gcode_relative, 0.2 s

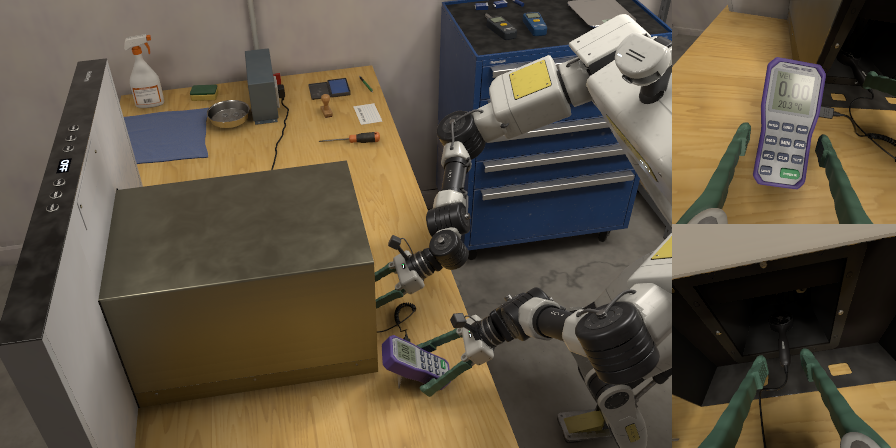R 765 -17 72, 87 0 -48, 0 -100 0, 51. L 648 194 42, 76 -11 -64, -14 -99 0, 101. Camera 916 1229 1338, -7 -77 -63, -99 14 -6

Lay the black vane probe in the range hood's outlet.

T1 G91 G1 X-30.9 Y-0.1 Z16.6
T2 G91 G1 X-2.2 Y0.3 Z2.0 A0.0 B0.0 C0.0 S105.4
